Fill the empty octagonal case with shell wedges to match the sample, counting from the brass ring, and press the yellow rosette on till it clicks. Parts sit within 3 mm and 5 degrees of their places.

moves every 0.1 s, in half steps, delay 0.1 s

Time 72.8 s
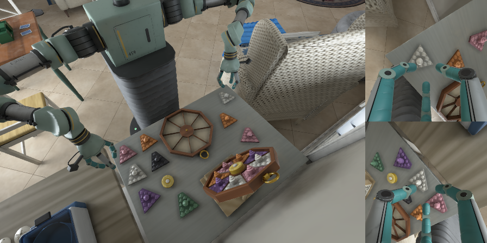C558 R421656299528593475430538561046t500469646i526515646m473516647e338585330 L556663407514596477553473419046t500531646i527484646m473485646e570586485

L497556504
L498540501
L499522503
L499510503
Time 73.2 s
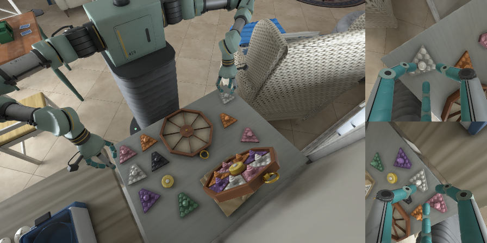C558 R421656299528593475430538561046t500469646i526515646m473516647e338584330 L556672408515596477552472419046t500531646i527484646m473485646e571590483

hold
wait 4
R497496504 L497496504
hold
hold
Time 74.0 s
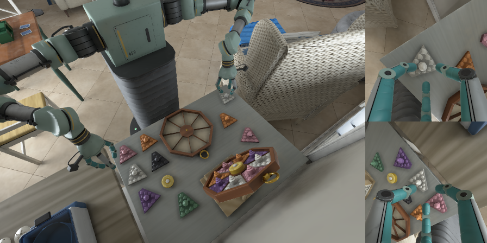C558 R421656299528593475430538561046t500469646i526515646m473516647e338584330 L556673408515596477552472419046t500531646i527484646m473485646e571591483

hold
hold
L501514502t500496500i496502500m504502500
L501532502
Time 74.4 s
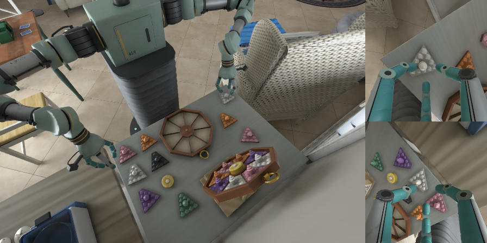C558 R421656299528593475430538561046t500469646i526515646m473516647e337585330 L556672408515596477552472419046t500531646i527484646m473485646e571591483

L501544502m504502500
L501544502t500500501i499501500m501501500
L499538503t500495499i493504498m507504498
L499530503t500498500i498501500m501501500
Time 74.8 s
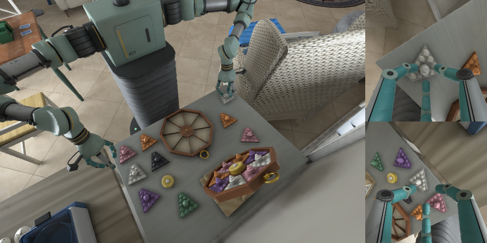C558 R421656299528593475430538561046t500469646i526515646m473516647e337585330 L556679408515596477552472419038t500528647i523486646m477487646e572593481

Lt500494498i493504497m508504497
L498508501t500501501i502499501m499499501
Lt500501501i502499501m498499501
hold
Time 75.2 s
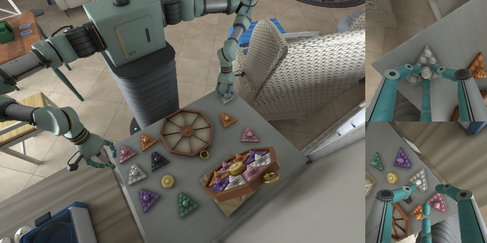C558 R421656300528593475430538561046t500469646i526515646m473516647e337585330 L556682408515596477552472419028t500524646i519489645m482489645e572595480

Lm496498502
L499500503i503498502m496498502
Lt500496500i499500502m500500502
Lt500495500i498501501m502501501
Lt500495500i497502501m503502501
Lt500495500i496502500m504502500
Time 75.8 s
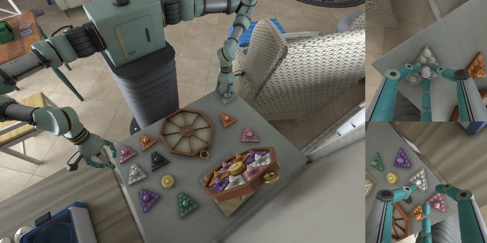C558 R421656300528593475430538561046t500469646i526515646m473516647e338585330 L556682408515596477552472419028t500522647i519489646m481490646e572595480

Lt500495500i496502500m504502500
Lt500497500i496502500m504502500
Lt500500499i500499500m504502500
Lt500495497i495503497m505502497
Lt500487494i486508492m514507492
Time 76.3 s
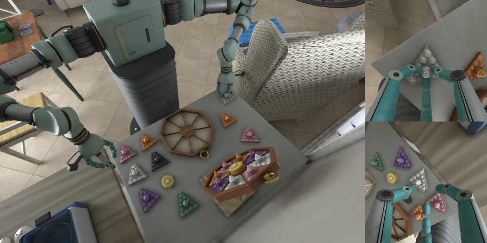C558 R421656299528593475430538561046t500469646i526515646m473516647e338585330 L556682408515596477552472419020t500519647i516491647m485492647e572595480

Lt500480490i477512486m521511486
L499498503t500480490i477513485m522512485
L499492503
L499482503m521513486
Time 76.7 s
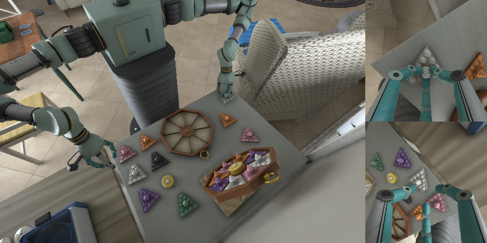C558 R421656299528593475430538561046t500469646i526515646m473516647e337585330 L556682408515596477552472419016t500516646i514491646m487492645e572595480

L498462501e502482504
Re505494497 L496444497500498500500e499474503
L488434484500494500500e502466481
Re504504498 L475436466500486500500e508470452
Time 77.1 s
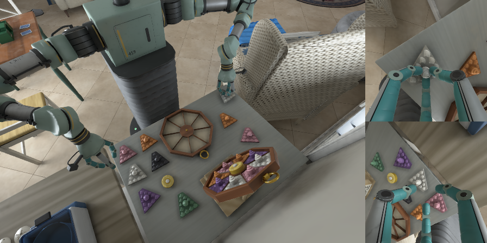C558 R421656299528593475430538561046t500469646i526515646m473516647e338584330 L556676408515596477552472419016t500516646i514491646m487492645e572593481

L455448435500476500500e511474402
L438464408500468500500e508478350
L422480384500460500500e498486310
L413490369500454500500t500482491i478515486
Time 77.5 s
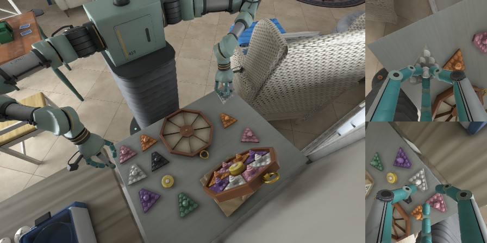C558 R421656300528593475430538561046t500469646i526515646m473516647e337585330 L549669397518596479562473427016t500516646i514491646m487492645e573588469

L408498362500452500500
L404498360500450500500
L404496360498450501500
L405496362498450501500
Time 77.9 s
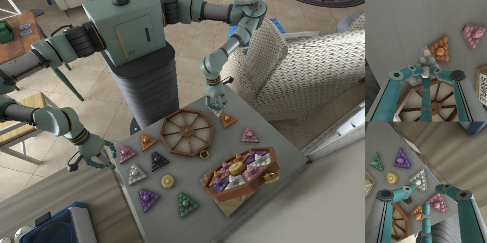C558 R421656299528593475430538561046t500469646i526515646m473516647e337584330 L536669375523596485579473445016t500516646i514492646m487493645e569588436

L409500366498454501500e404518337
L414506377498456501500
L430514400497464499500
L448520425497472499500
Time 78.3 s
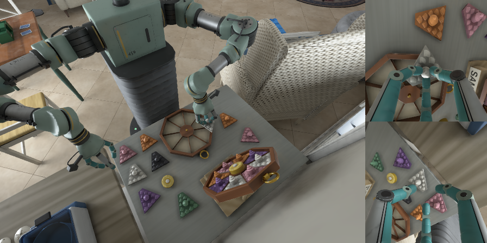C558 R421656299528593475430538561046t500469646i526515646m473516647e337585331 L522669354526596491591473468016t500516646i514492646m487493645e555591410

L469522457i479515485
L485516478498492501500
L495508494
hold
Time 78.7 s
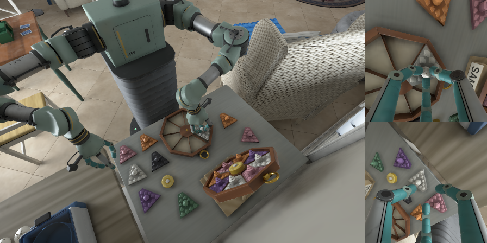C558 R421656299528593475430538561046t500469646i526515646m473516647e337585331 L517673346527596493593472477016t500516646i514492646m487493645e547595400

hold
hold
L499502503502502495500
L499508503503506492500
L499510503
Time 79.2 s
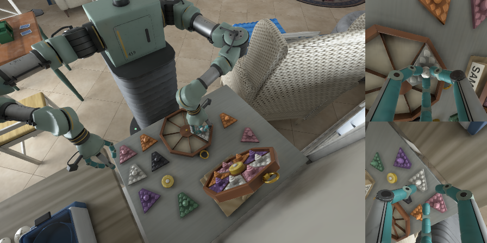C558 R421656299528593475430538561046t500469646i526515646m473516647e337585331 L516673346527596493593472476016t500516646i514492646m487493645e546595399

L502512504
L505512502
L507512501
L505514502
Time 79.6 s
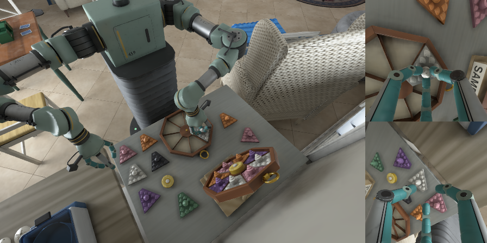C558 R421656299528593475430538561046t500469646i526515646m473516647e337585331 L517676346530595494592470474016t500516646i514492646m487493645e545596398

L504514503
L502514504t500481490i479516485m520512486
L499514503
L499512503
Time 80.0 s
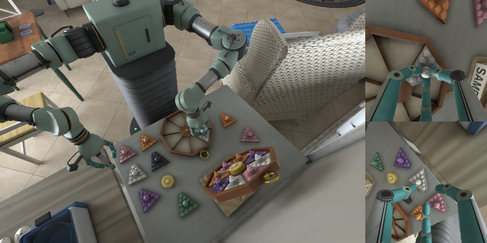C558 R421656299528593475430538561046t500469646i526515646m473516647e337585331 L517678346530595494592470474016t500516646i514492646m487493645e545598398

hold
hold
hold
hold
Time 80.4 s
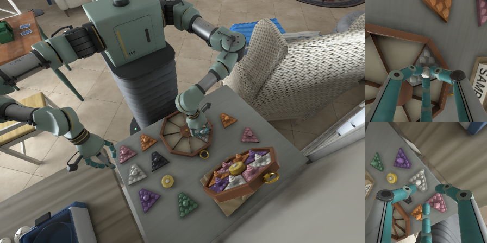C558 R421656299528593475430538561046t500469646i526515646m473516647e337585331 L517680346530595494592470474016t500516646i514492646m487493645e545599398

hold
hold
L502498504
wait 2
L500496504t500490495i489509493m511507494
L500494504t500501500i499500500m501500500
L500486504t500501500i501499500m499499500
L502478504t500502500i502499500m498498500
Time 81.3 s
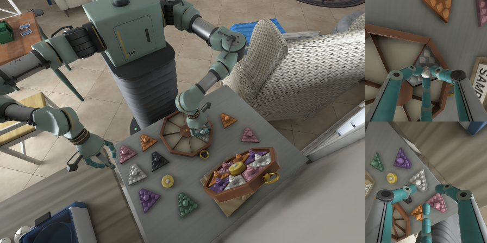C558 R421656299528593475430538561046t500469646i526515646m473516647e337585331 L517680346530595494592470474018t500518647i515492646m486493646e545599398

L502464504t500503499i503499499m497498499
L505454502t500508500i507496500m493496500
L521452501500502500500t500512500i510494501m489494501
L544454499499504498500i509494501m490494501
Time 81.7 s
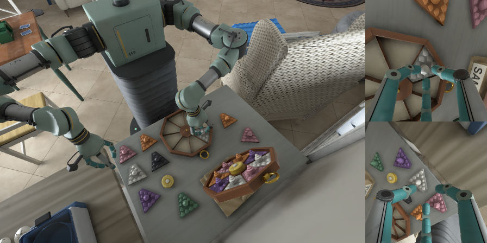C558 R421656299528593475430538561046t500469646i526515646m473516647e337585331 L518675346530595494592470474029t500524646i519489646m481490645e546596398

L580468500499508498500
L611478500499510498500
L640490500499514498500
L655494499497516499500
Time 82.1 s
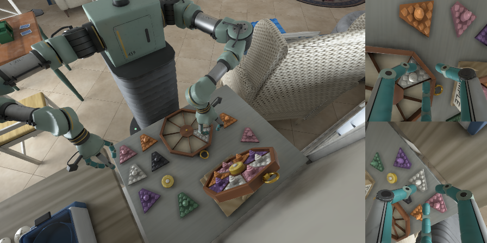C558 R421656299528593475430538561046t500469646i526515646m473516647e337585330 L530670345530595492590469470046t500531646i527484647m473485646e550592403

L663496497496516497500
L666496498496516497500
L659500499496516497500
L648504500496514497500
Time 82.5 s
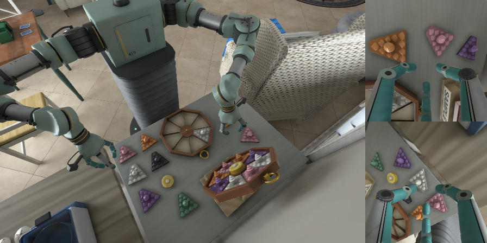C558 R421656299528593475430538561046t500469646i526515646m473516647e337585331 L556670344530595488587468463046t500531646i527484647m473485646e559592414

L622512499496512497500
L593518500496510497500
L558516501
L529512501
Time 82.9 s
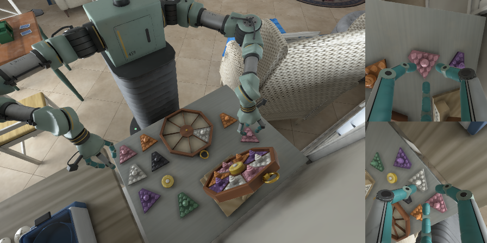C558 R421656299528593475430538561046t500469646i526515646m473516647e337585331 L575672344530594485584466457047t500531646i527484647m473485646e562595420

hold
L504502503
hold
hold
L499514503t500495500i496503500m504502500
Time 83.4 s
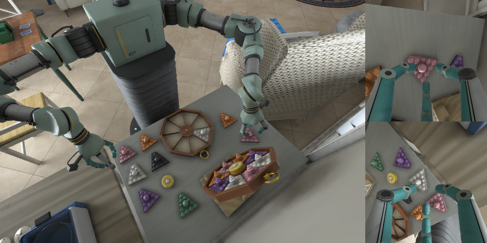C558 R421656299528593475430538561046t500469646i526515646m473516647e337585331 L577673344531594484583466457047t500531646i527484647m473485646e562596421

L499528503
L497538504i495503500
L499538503t500495500i495503500m504502500
L499534503i495503500m504502500
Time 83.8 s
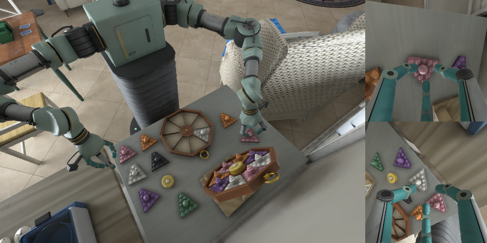C558 R421656299528593475430538561046t500469646i526515646m473516647e337585331 L577677344531594484583466457038t500527646i523487647m476486646e562598420

L501526502t500496500i495503500m504502500
L500516504t500495500i495503500m504502500
Li495503500m504502500
Lt500495500i495502500m503502500
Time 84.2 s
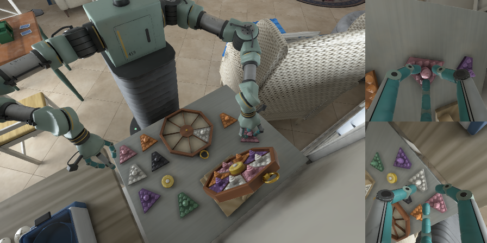C558 R421656299528593475430538561046t500469646i526515646m473516647e337585331 L577682344531594484583466457027t500522646i518490647m481489646e561602420

Lt500495500i495502500m504502500
Li499499500
Lt500499500i498500499m501500500
L501502502t500493496i489506494m509505495
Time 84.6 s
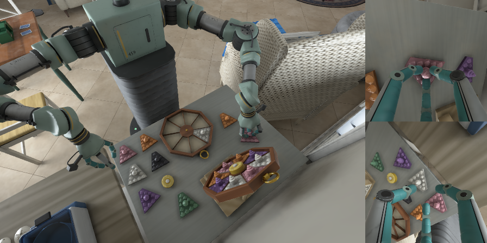C558 R421656299528593475430538561046t500469646i526515646m473516647e337585331 L577682344531594484583466457019t500517647i515492647m483491647e561602420

Lt500486492i480511488m518510489
L501500502t500482489i475514483m523513485
L499492503t500483490i476513484m522512486
L499482503t500483491
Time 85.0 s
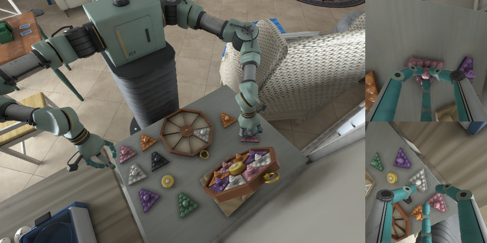C558 R421656299528593475430538561046t500469646i526515646m473516647e337585331 L577682344531594484583466457016t500515645i513493646m485492645e561602420

L499462503
L497444504500502500500
L484434508500512500500
L467434514500528500500
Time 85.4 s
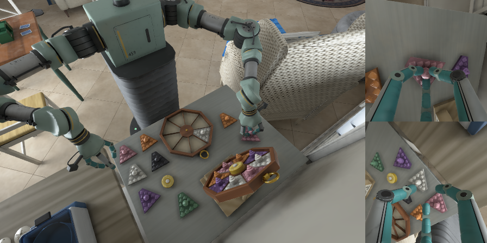C558 R421656299528593475430538561046t500469646i526515646m473516647e337585331 L577677344531594484583466456016t500515645i513493646m485491645e562599420

L439448520500550500500
L415464527500570500500e520468541
L394482533500588500500e520476546
L382490536500598500500
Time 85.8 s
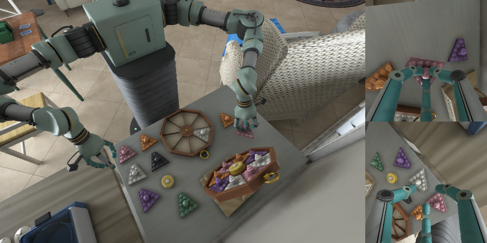C558 R421656299528593475430538561046t500469646i526515646m473516647e337585331 L567669346525594477568465435016t500515645i513493646m485491645e565593426

L374496538501604502500
L371496537501606502500
L371496537501608502500
L371498537501608502500
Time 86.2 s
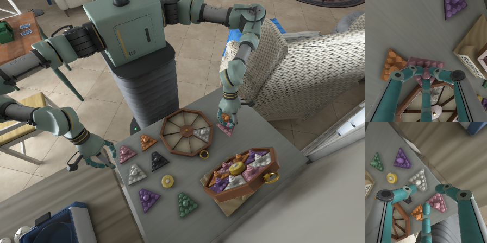C558 R421656299528593475430538561046t500469646i526515646m473516647e337585331 L547668351509594467522466409016t500515645i513493646m485491645e568590432

L371498537499608503500
L371498535498608501500e495488485
L371496535498608501500e488486470
L372496535500608500500
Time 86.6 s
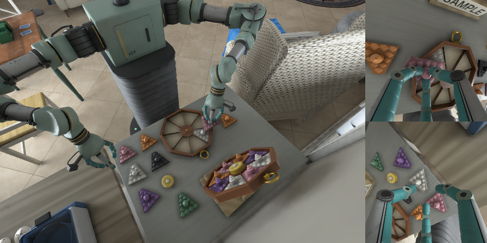C558 R421656299528593475430538561046t500469646i526515646m473516647e337585331 L526669357489594468467466412016t500515645i513493646m485491645e568590432

L372498535501606502500
L372498535501606502500
L376500533499602503500
L384506531498596501500
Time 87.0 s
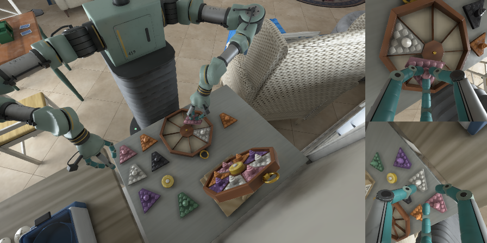C558 R421656299528593475430538561046t500469646i526515646m473516647e337584330 L505669362473594480424466445016t500515645i513493646m485491645e564588425

L406516525500580500500
L427522519500560500500
L455522513501538502500
L477516509
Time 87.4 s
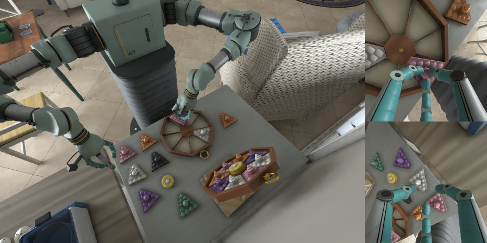C558 R420656299528593475430538561046t500469646i526515646m473516647e337584330 L490671365467594493408466481016t500515645i513493646m485491645e558588414

hold
hold
hold
hold
L499506503499498498500
